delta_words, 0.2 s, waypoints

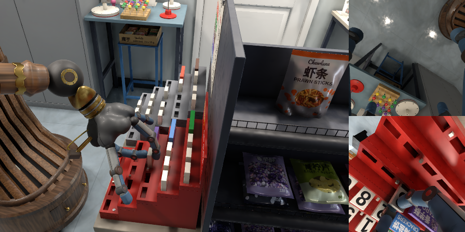R -62 543 502, 60 80 -7, 10 2 99, 195, tips 0 -142 158, -9 0 162, 0 140 160, -31 0 183. L -193 261 1461, 0 100 0, -29 0 -96, 195, tips 0 110 179, 110 0 179, 0 -110 179, -110 0 179. Camera 665, 2 62 78, 100 -4 0

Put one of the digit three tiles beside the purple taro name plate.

R down 7 near 1 tipaway 0t500500500i499500499m500500500r502500499 L right 0 tipaway 0
